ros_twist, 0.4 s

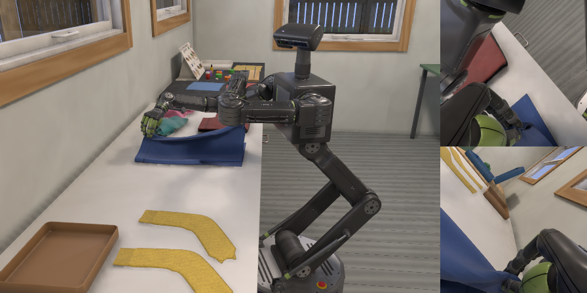R 656 -211 899, 40 36 -84, 26 84 48, 1, tips 15 34 125, 21 49 125, 9 52 127, -13 48 122, -27 49 109. L 229 -165 949, 5 17 -98, 31 94 18, 0, tips 10 -43 124, 19 -54 125, 3 -56 126, -13 -50 122, -28 -51 109. Base. Camera 641 1518 1534, -16 -91 -38, -98 18 0

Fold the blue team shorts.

right_twist: {linear: {x: -0.016, y: -0.048, z: -0.075}, angular: {x: 0.24, y: 0.01, z: 0.05}}
right_gripper: {position: 0.000}
right_thumb: {thumb_x: 0.000, thumb_y: 0.000, thumb_z: 0.000}
right_index: {index_x: 0.000, index_y: 0.000, index_z: 0.000}
right_middle: {middle_x: 0.000, middle_y: 0.000, middle_z: 0.000}
right_ring: {ring_x: 0.000, ring_y: 0.000, ring_z: 0.000}
right_little: {little_x: 0.000, little_y: 0.000, little_z: 0.000}
left_twist: {linear: {x: -0.025, y: -0.081, z: -0.145}, angular: {x: 0.05, y: -0.02, z: 0.00}}
left_gripper: {position: 0.000}
left_thumb: {thumb_x: 0.000, thumb_y: 0.000, thumb_z: 0.000}
left_index: {index_x: 0.000, index_y: 0.000, index_z: 0.000}
left_middle: {middle_x: 0.000, middle_y: 0.000, middle_z: 0.000}
left_ring: {ring_x: 0.000, ring_y: 0.000, ring_z: 0.000}
left_little: {little_x: 0.000, little_y: 0.000, little_z: 0.000}
cmd_vel: {linear: {x: 0.000, y: 0.000}, angular: {z: 0.000}}
